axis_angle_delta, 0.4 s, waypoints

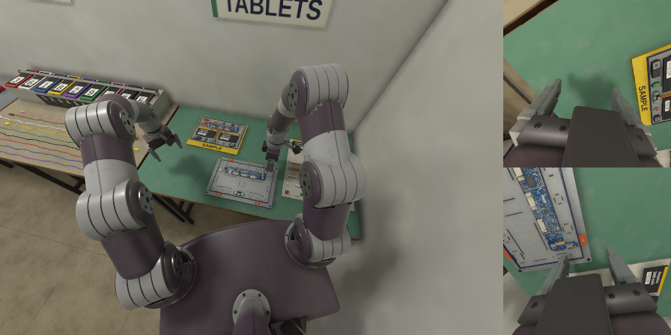R 420 -192 58, -1 1 -100, 90 -44 -1, 72. L 546 243 87, 1 0 -100, 50 -87 1, 94. Base. Camera 10 -14 721, 51 -11 -85, -21 -98 0

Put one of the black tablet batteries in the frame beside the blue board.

right position: 8.3 -13.7 -0.3; rotation: -0.86 -0.50 -0.14 0.7
left position: 0.0 0.0 0.0; rotation: 0.76 0.64 0.09 0.1
base: 0.0 0.0 0.0
